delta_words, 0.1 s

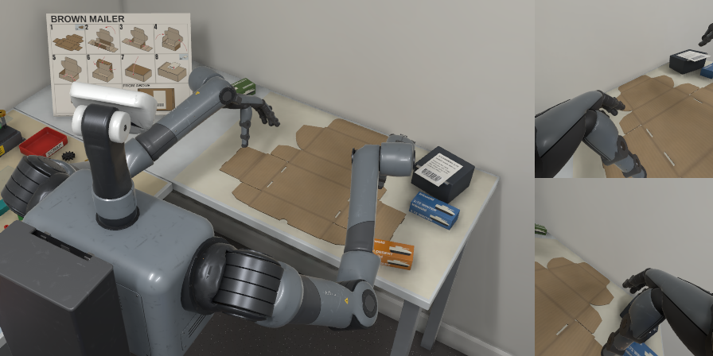R 325 1080 1252, 0 95 31, 37 -29 88, 96, tips 17 -13 122, 29 106 123, 6 107 125, -18 107 121. L 5 1110 1411, 28 93 -22, -64 1 -77, 96, tips 17 13 122, 29 -106 123, 6 -107 125, -18 -107 121. Base. Camera 2035, 2 67 74, 100 -2 0

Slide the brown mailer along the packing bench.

R left 18 down 18 near 10 tipnear 5 tipleft 10t500500500i500500500m500500500r500500500 L right 0m500500500 B500500500
